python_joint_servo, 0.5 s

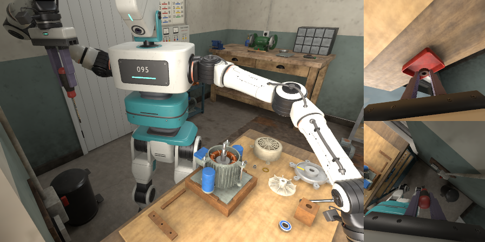R joints 140 46 -96 110 -47 105 68, 320 -191 390, 0 0 -100, -1 -100 0, 28. L joints 80 62 -100 47 86 -37 23, 617 679 56, 52 30 -80, -51 86 0, 34. Torso joints 387. Base. Camera 841 351 597, -84 -24 -49, -27 96 -2
right.servo_j([2.439, 0.805, -1.680, 1.921, -0.818, 1.838, 1.195])
right.gripper.move(0.028)
left.servo_j([1.389, 1.074, -1.749, 0.817, 1.492, -0.651, 0.406])
left.gripper.move(0.034)
torso.move(0.387)
base.move(0.000, 0.000, 0.000)

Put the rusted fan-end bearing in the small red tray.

right.gripper.move(0.000)
left.servo_j([1.294, 1.016, -1.721, 0.724, 1.539, -0.581, 0.364])
left.gripper.move(0.024)
